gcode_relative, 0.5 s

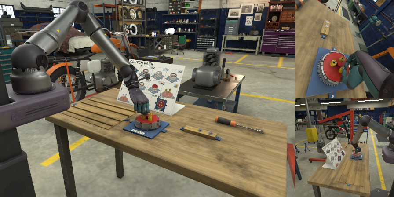R 466 -174 61, -1 -2 -100, -33 -94 3, 2, tips 17 33 105, 19 57 107, 7 44 66, -10 42 59, -21 40 53. Base. Camera -244 -780 489, 73 59 -34, 63 -78 0

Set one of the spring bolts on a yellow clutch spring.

G91 G1 X0.0 Y0.0 Z0.0 A0.0 B0.0 C0.0 S17.1
M100 (thumb) 0.0 -8.5 0.8
M100 (index) -1.7 13.8 0.8
M100 (middle) 0.0 -0.7 8.2
M100 (ring) -0.1 -0.6 6.6
M100 (little) -0.4 -1.0 5.1
